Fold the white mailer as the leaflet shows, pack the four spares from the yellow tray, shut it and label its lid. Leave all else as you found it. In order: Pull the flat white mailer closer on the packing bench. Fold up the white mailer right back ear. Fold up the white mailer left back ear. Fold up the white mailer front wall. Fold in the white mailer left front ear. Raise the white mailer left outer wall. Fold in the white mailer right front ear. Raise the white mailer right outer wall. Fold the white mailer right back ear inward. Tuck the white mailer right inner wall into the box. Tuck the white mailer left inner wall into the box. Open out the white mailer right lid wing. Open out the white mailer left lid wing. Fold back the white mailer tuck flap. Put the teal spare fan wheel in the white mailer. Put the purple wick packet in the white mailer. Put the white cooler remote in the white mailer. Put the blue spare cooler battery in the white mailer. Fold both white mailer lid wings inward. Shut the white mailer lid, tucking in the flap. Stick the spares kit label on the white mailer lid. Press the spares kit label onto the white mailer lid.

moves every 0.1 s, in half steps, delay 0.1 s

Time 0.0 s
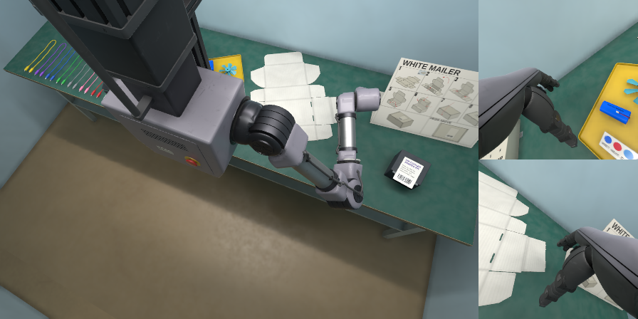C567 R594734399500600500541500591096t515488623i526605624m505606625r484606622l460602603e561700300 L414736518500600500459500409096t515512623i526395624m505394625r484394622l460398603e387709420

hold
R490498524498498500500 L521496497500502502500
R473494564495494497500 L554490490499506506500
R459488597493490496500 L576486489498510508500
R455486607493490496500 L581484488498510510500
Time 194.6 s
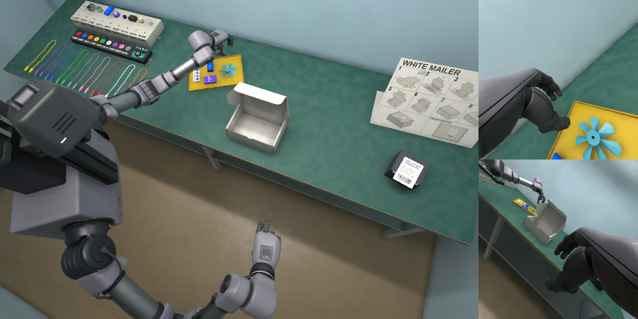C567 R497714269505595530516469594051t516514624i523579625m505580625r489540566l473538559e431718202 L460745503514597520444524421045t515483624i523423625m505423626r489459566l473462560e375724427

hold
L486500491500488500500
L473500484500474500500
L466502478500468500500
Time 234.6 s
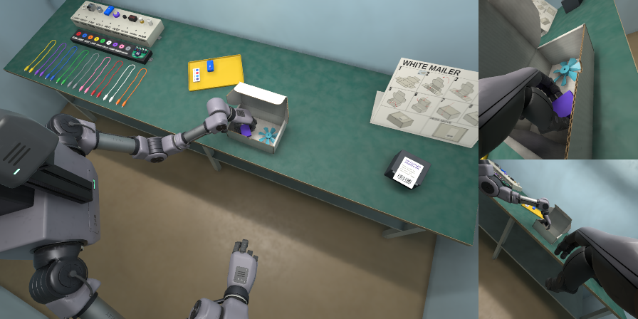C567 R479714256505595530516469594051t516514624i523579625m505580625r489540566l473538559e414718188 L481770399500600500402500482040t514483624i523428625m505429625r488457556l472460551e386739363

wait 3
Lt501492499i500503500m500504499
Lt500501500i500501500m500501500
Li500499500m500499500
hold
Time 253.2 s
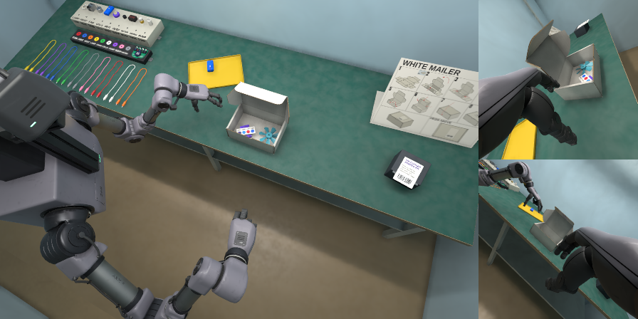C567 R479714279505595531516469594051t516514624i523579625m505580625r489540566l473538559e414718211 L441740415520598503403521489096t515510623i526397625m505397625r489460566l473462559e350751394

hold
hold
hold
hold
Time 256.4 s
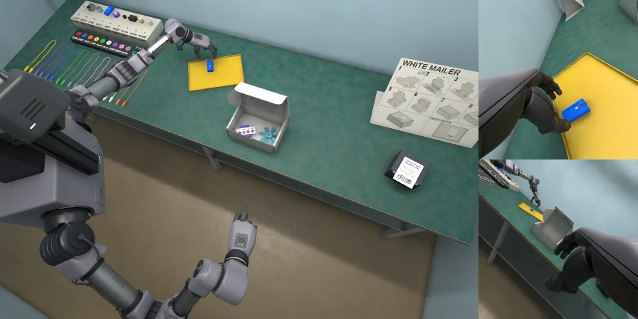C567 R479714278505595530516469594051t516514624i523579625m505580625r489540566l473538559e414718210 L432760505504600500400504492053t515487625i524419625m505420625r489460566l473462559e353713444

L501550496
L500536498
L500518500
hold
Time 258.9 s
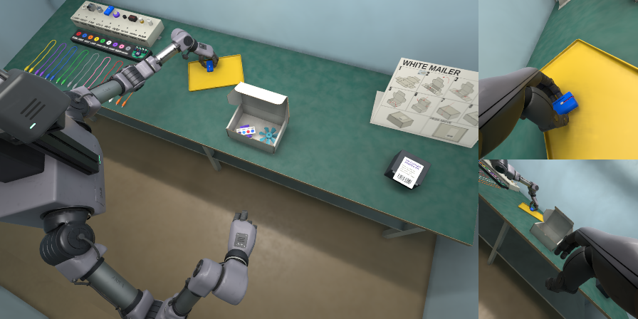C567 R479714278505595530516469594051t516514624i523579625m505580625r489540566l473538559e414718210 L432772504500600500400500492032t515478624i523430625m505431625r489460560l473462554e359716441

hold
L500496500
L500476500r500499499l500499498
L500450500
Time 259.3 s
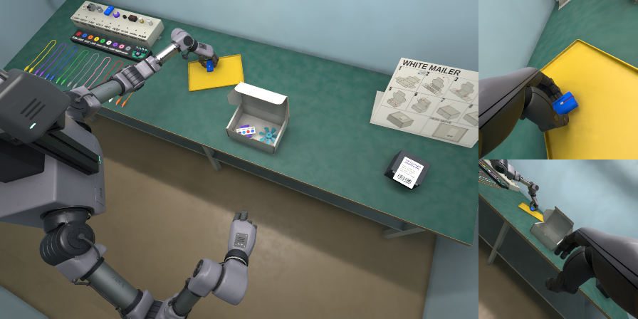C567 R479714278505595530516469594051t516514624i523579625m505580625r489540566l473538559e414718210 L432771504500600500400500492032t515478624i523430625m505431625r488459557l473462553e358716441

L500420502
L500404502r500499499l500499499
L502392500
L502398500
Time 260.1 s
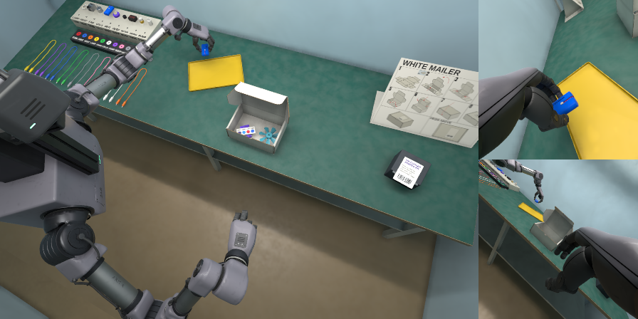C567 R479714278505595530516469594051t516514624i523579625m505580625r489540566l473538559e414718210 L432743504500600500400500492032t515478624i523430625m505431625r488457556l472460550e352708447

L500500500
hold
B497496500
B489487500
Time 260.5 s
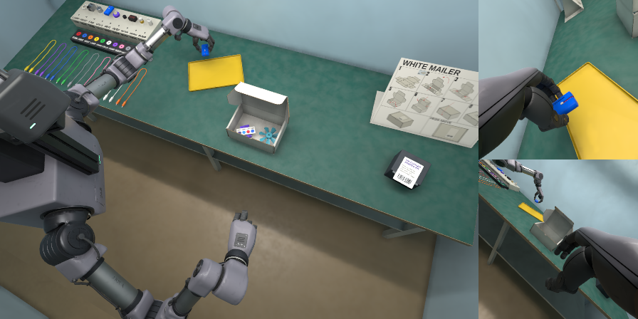C567 R479714278505595530516469594051t516514624i523579625m505580625r489540566l473538559e414718210 L432743504500600500400500492032t515478624i523430625m505431625r488457556l472460550e352708447

B479475500
B472467500
B473467500
B480476500
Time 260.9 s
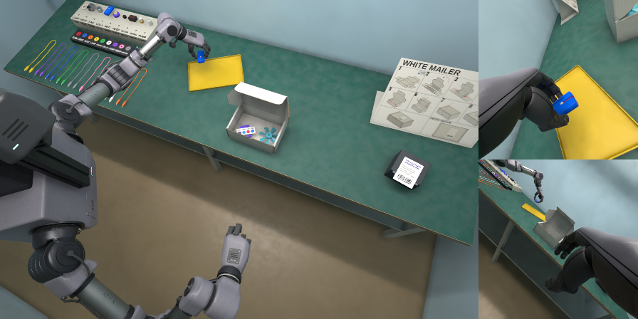C567 R473714265505595530516469594051t516514624i523579625m505580625r489540566l473538559e409718200 L426743491500600500400500492032t515478624i523430625m505431625r488457556l472460550e348708436

B490488500
hold
hold
hold
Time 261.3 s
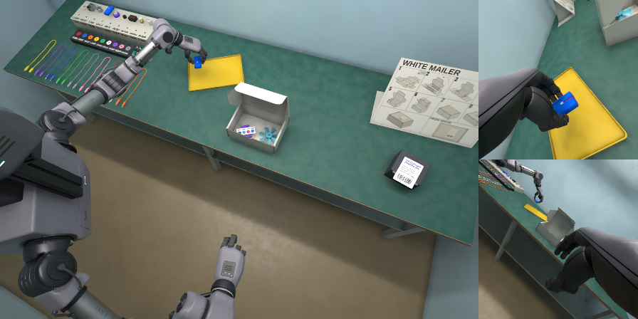C567 R471714260505595531516469594051t516514624i523579625m505580625r489540566l473538559e405718192 L424743486500600500400500492032t515478624i523430625m505431625r488457556l472460550e344708429

hold
hold
hold
L507498459500500498500
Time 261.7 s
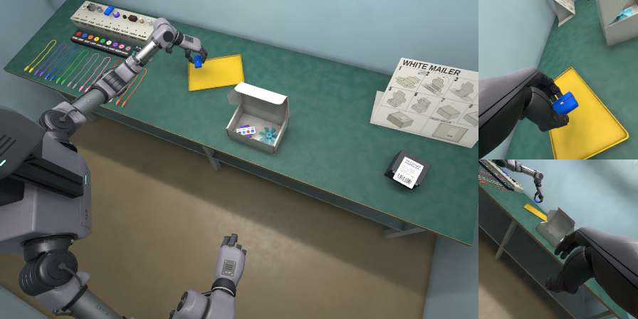C567 R471714260505595530516469594051t516514624i523579625m505580625r489540566l473538559e405718192 L424743486500600500400500492032t515478624i523430625m505431625r488457556l472460550e344708429

L515496415501498494500
L517500389499500494500
L519498391500500492500
L520496394500500492500
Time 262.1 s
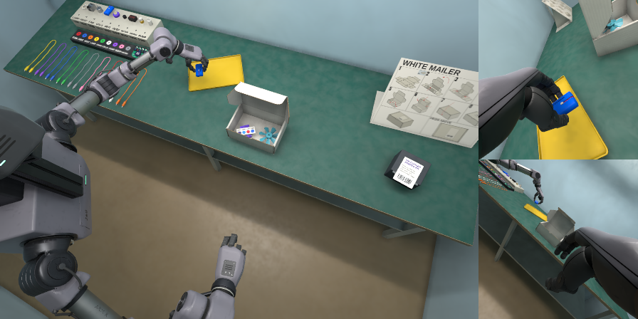C567 R471714260505595530516469594051t516514624i523579625m505580625r489540566l473538559e405718192 L427743469503600501400503492032t515478624i523430625m505431625r488457556l472460550e334711429

L520496396499498494500
L520496394499498494500
L520496396499500494500
L520496394500500492500
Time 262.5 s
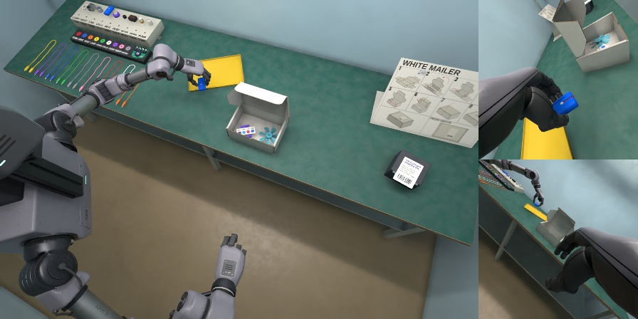C567 R471714260505595530516469594051t516514624i523579625m505580625r489540566l473538559e405718192 L431742447508600502401508491032t515478624i523430625m505431625r488457556l472460550e327716426

L520498394500500492500
L520498396499500494500
L520498394499500494500
L520496394499498494500
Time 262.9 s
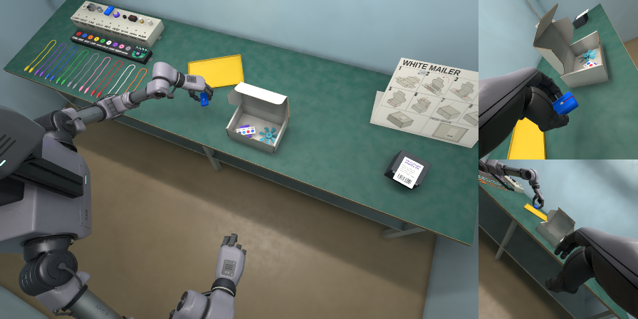C567 R471714260505595530516469594051t516514624i523579625m505580625r489540566l473538559e405718192 L436741425514599502401514490032t515478624i523430625m505431625r488457556l472460550e331730414

L522496396499498494500
L528500406499500496500
L535502418501500496500
L548504435500498498500
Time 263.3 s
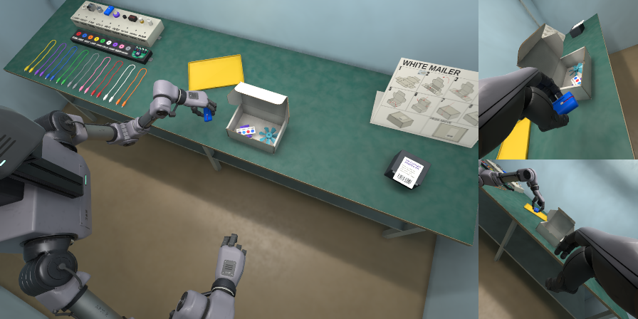C567 R471714260505595530516469594051t516514624i523579625m505580625r489540566l473538559e405718192 L441741404518598502402518489032t515478624i523430625m505431625r488457556l472460550e345746388

L559506450
L573508468500496500500
L582512482500496502500
L593516497499496504500
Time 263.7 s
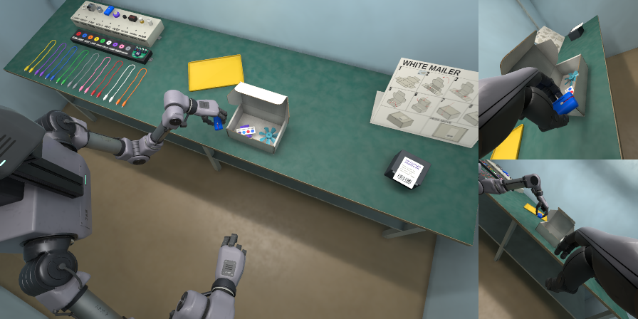C567 R471714260505595530516469594051t516514624i523579625m505580625r489540566l473538559e405718192 L454743395518598502403519487032t515478624i523430625m505431625r488457556l472460550e362748366

L598516510501494504500
L599520517501494504500
L594528518499496506500
L568550516497496514500
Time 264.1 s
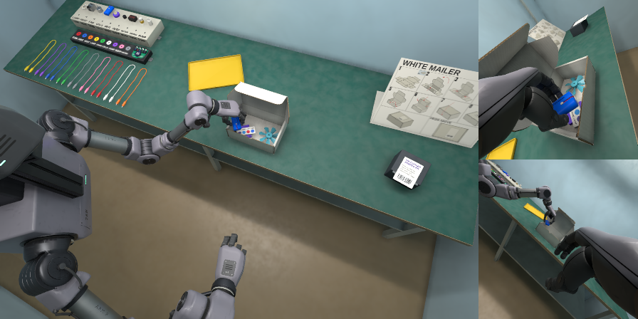C567 R471714260505595530516469594051t516514624i523579625m505580625r489540566l473538559e405718192 L474747396514599502402514484032t515478624i523430625m505431625r488457556l472460550e377740362

L542570516497496520500
L520574511498498518500
L508564510497500512500
L503550507499500506500
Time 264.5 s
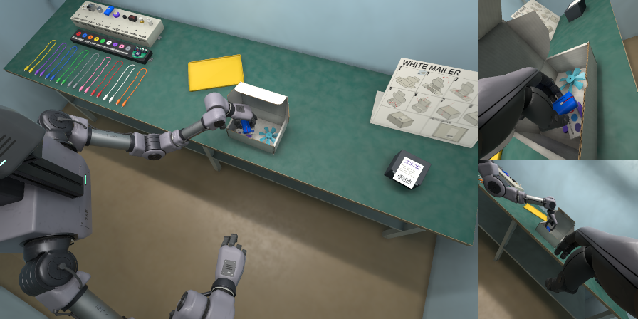C567 R471714260505595530516469594051t516514624i523579625m505580625r489540566l473538559e405718192 L482760398502600500402502483032t515478624i523430625m505431625r488457556l472460550e386733364

L499536504
L498520502
L500506502
hold
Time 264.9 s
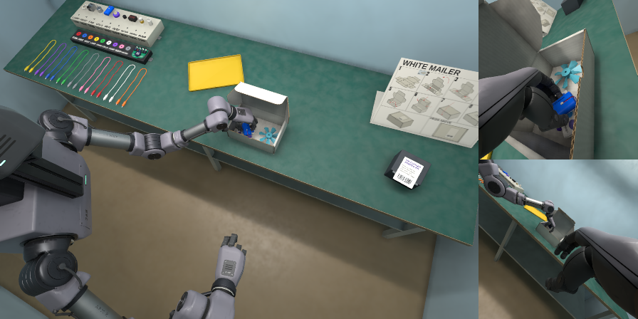C567 R471714260505595530516469594051t516514624i523579625m505580625r489540566l473538559e405718192 L482766399500600500402500483032t515478624i523430625m505431625r488457556l472460550e386734365

L500500500
Rt499498500i500502500m500502500 Lt500489498i500506499m500506498
Rt499496500i500504500m500503500 Lt500496500i500502500m500502500
Rm500503500 Lt500501500i500499500m500499500
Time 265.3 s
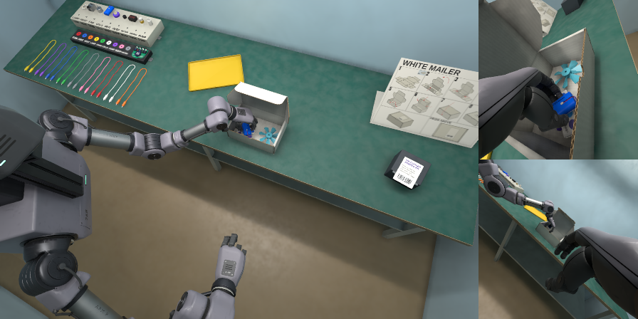C567 R471714260505595530516469594052t515513624i524580625m505581625r489540566l473538559e405718192 L482767399500600500402500483032t514478624i523430625m505431625r488457556l472460550e386734365

Rt500498500
Li500499500m500499500
Lt501500500i500499500m500499500
Lt500503500i500497500m500497500
Lt500507500i501494500m500493500r500501503l500501503
Lt500509500i501491500m500490500r500502506l500501504
Lt500508500i501491500m500491500r500503507l500501504
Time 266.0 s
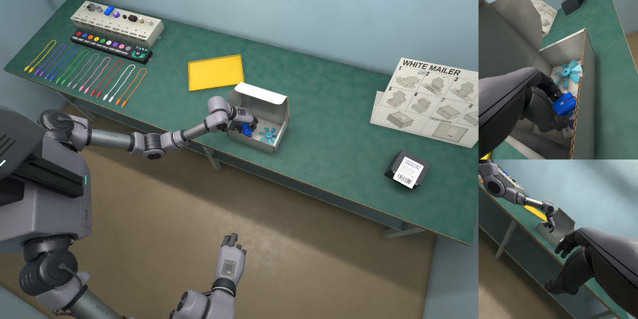C567 R471714260505595530516469594058t515510624i524583625m505583625r489540566l473538559e405718192 L482767399500600500402500483041t514482624i523426625m505426626r488458556l472460551e386734365

Lr500501506l500501505
Lt500502500r500500504l500501504
Lm500499500r500500503l500501504
hold
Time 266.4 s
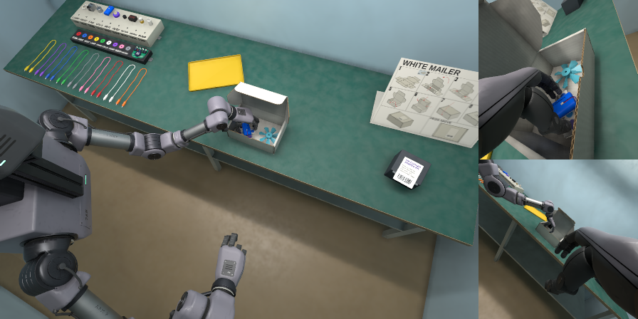C567 R471714260505595530516469594058t515510624i524583625m505583625r489540566l473538559e405718192 L482767399500600500402500482058t514490625i524417625m505417626r489460564l473462557e386734365

hold
hold
L500492500500500498500
L497454497502500490500
L491416494504500482500
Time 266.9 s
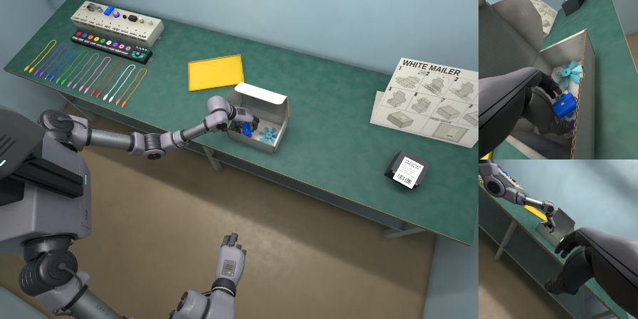C567 R471714260505595530516469594058t515510624i524583625m505583625r489540566l473538559e405718192 L482765399501600500402501482058t514490624i524417625m505417626r489460566l473462559e386734365

L476408490503500480500
L453422489502502484500
L425448487502504490500
L403468486502504492500
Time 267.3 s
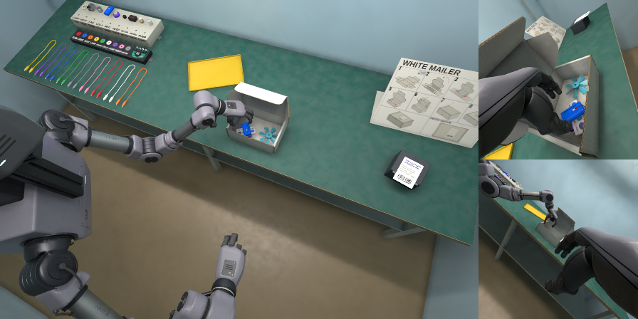C567 R471714260505595530516469594058t515510624i524583625m505583625r489540566l473538559e405718192 L476747397514599503402515483058t514490624i524417625m505417626r489460566l473462559e381738363

L393478484499506494500
L397480484499510496500
L407478487500514498500
L420478492500516498500
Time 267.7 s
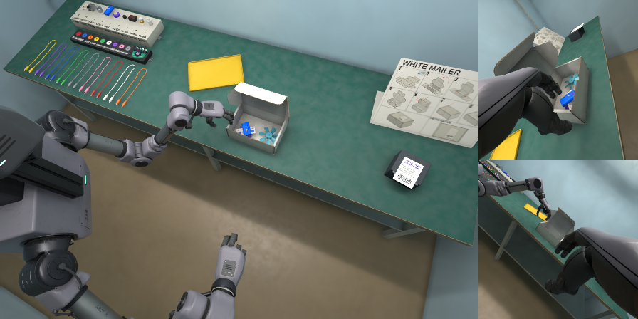C567 R471714260505595530516469594058t515510624i524583625m505583625r489540566l473538559e405718192 L455742394519598503403520489058t514490624i524417625m505417626r489460566l473462559e366747362

L433474495499522496500
L449472499497526495500
L467470503497532497500
L478466505497536497500
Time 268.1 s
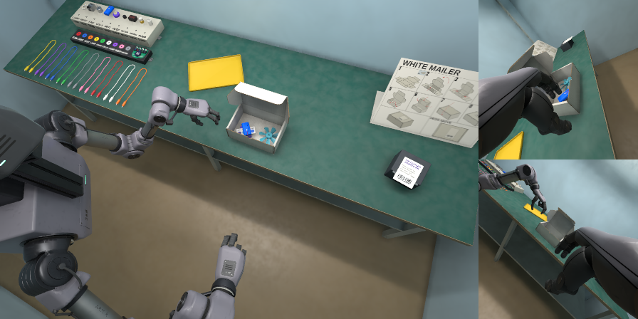C567 R471714260505595530516469594058t515510624i524583625m505583625r489540566l473538559e405718192 L442736392523597499403523504058t514490624i524417625m505417626r489460566l473462559e353750374

L484464507497540497500
L488464508497540497500
L490466508497540497500
L492464508497540497500
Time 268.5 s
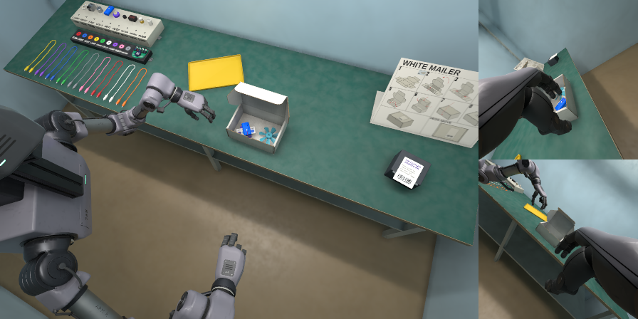C567 R471714260505595531516469594058t515510624i524583625m505583625r489540566l473538559e405718192 L439729393524597492408525530058t514490624i524417625m505417626r489460566l473462559e344741399

L491464510497540497500
L491464510497540495500
L492464508497540495500
L492464508497540495500
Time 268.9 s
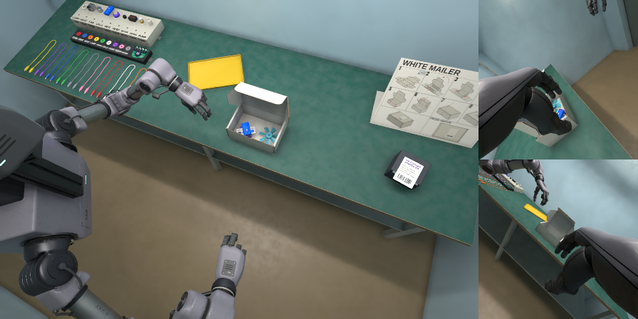C567 R471714260505595531516469594058t515510624i524583625m505583625r489540566l473538559e405718192 L437721394523596484421528555058t514490624i524417625m505417626r489460566l473462559e340727416

L494462509497540497500
L494464509497536497500
L495478505498524498500
hold
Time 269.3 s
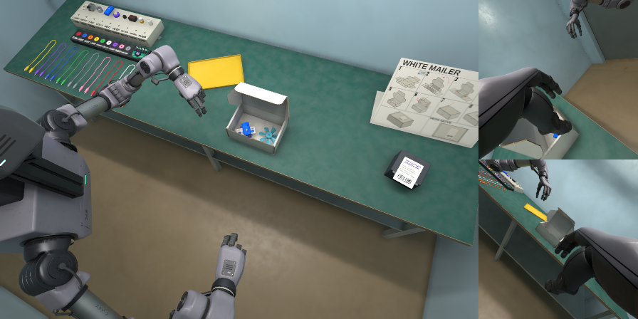C567 R471714260505595530516469594058t515510624i524583625m505583625r489540566l473538559e405718192 L435714396520595476440531574058t514490624i524417625m505417626r489460566l473462559e344718423

hold
hold
hold
hold
hold
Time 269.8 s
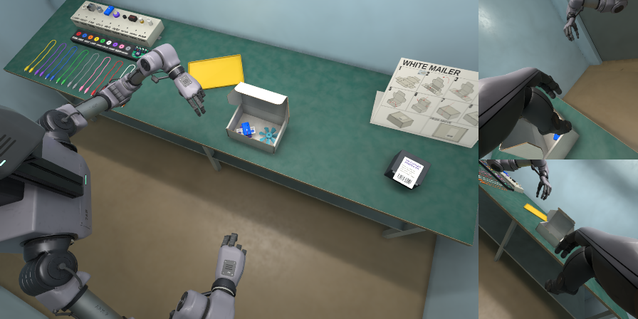C567 R471714260505595530516469594058t515510624i524583625m505583625r489540566l473538559e405718192 L435714396519595476441531575058t514490624i524417625m505417626r489460566l473462559e344718423

R502500502 L502500500
hold
hold
hold
hold
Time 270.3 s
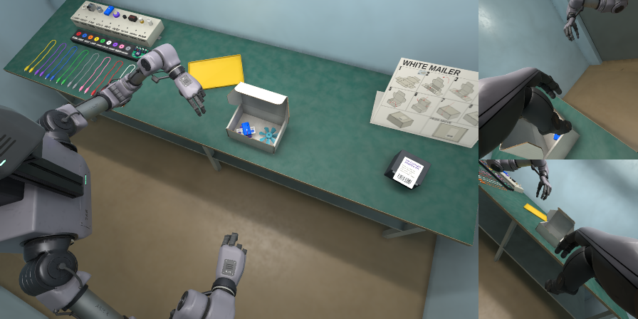C567 R471714260505595530516469594058t515510624i524583625m505583625r489540566l473538559e406718193 L435714396519595476441531575058t514490624i524417625m505417626r489460566l473462559e345718423

B501499502
B502494510
B504487520
R500498498 B507480532
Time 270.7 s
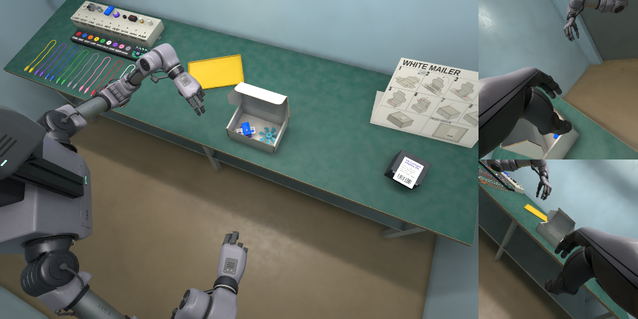C567 R473714262504595531514469594058t515510624i524583625m505583625r489540566l473538559e407718193 L434714396520595477440531574058t514490624i524417625m505417626r489460566l473462559e344718422

B510473542
B512467552
B514462560
B516459566
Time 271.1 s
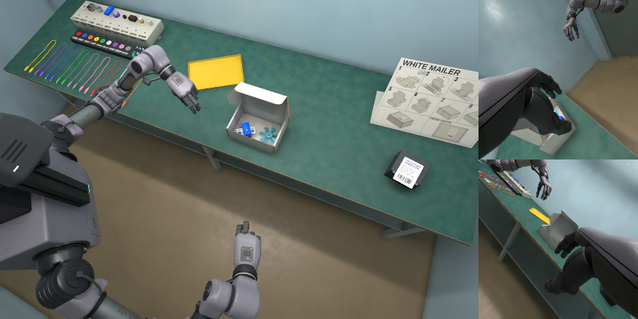C567 R483714269501595531502469595058t515510624i524583625m505583625r489540566l473538559e425718193 L428714398523595479431531565058t514490624i524417625m505417626r489460566l473462559e336718413

B519454574
B519452577
B520449582
B521449583
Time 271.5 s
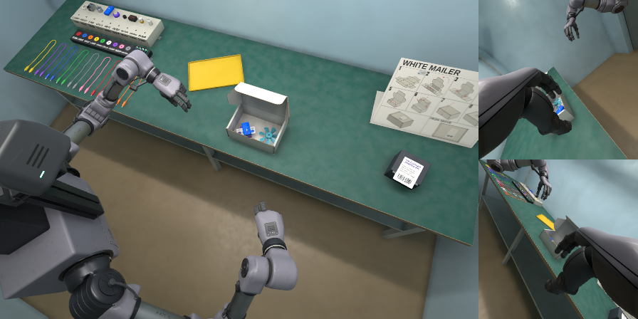C567 R499714286494595530481469593058t515510624i524583625m505583625r489540566l473538559e457718199 L417714400527595485418531549058t514490624i524417625m505417626r489460566l473462559e324718396

B521449582
B520451579
B519452578
B518455573
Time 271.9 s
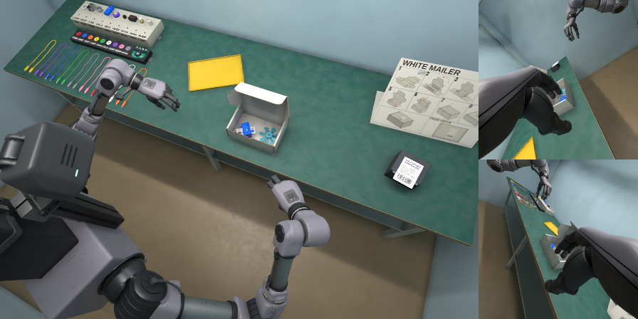C567 R511714307487595528460469586058t515510624i524583625m505583625r489540566l473538559e492718213 L405714399530595491409531528058t514490624i524417625m505417626r489460566l473462559e315718373

B517458567
B514463559
B512469550
B509475541
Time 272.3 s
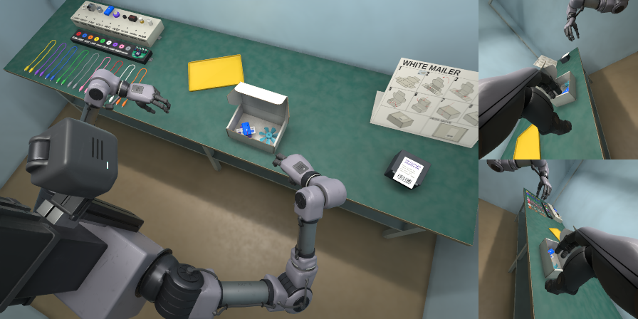C567 R518713326482595525444469577058t515510624i524583625m505583625r489540566l473538559e517718231 L396714396531595497405531510058t514490624i524417625m505417626r489460566l473462559e313718352

B507480532
B504487521
B502494509
hold
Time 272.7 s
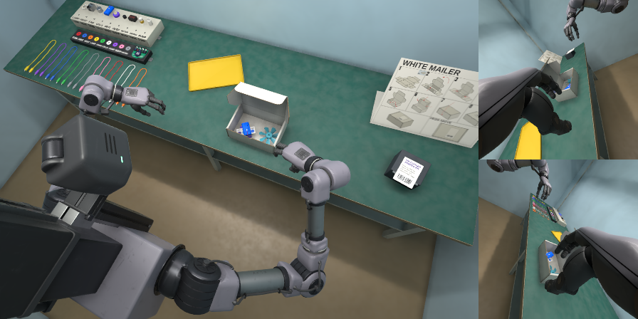C567 R519713335480595523438469572058t515510624i524583625m505583625r489540566l473538559e528718241 L392714394531595500405531502058t514490624i524417625m505417626r489460566l473462559e313718342

hold
hold
hold
hold
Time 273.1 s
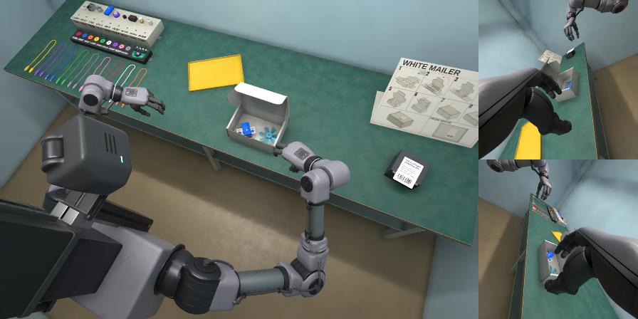C567 R519714335480595523438469572058t515510624i524583625m505583625r489540566l473538559e528718241 L392714394531595500405531502058t514490624i524417625m505417626r489460566l473462559e313718342

hold
R515508532498508502500 L538508523496492501500
R532514565493516505500 L576514546493484503500
R540514585492520506500 L599514560491480502500
R540514583491520504500 L597514559491480504500
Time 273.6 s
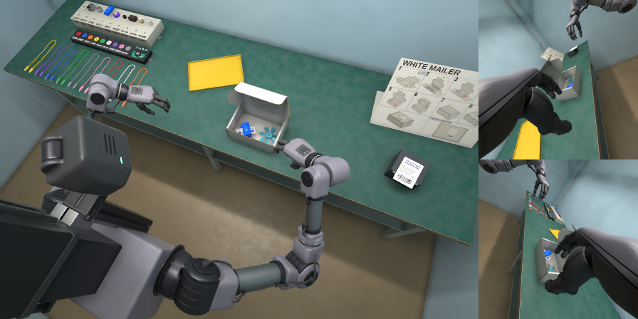C567 R522715341479595522442470576058t515510624i524583625m505583625r489540566l473538559e525722251 L398716398530595499405530496058t514490624i524417625m505417626r489460566l473462559e327725345

R537520580491520504500 L594518556491480504500
R537518578493520505500 L592518554491480504500
R538518583493522505500 L596518557491480504500
R539516581491522504500 L596516557493480505500
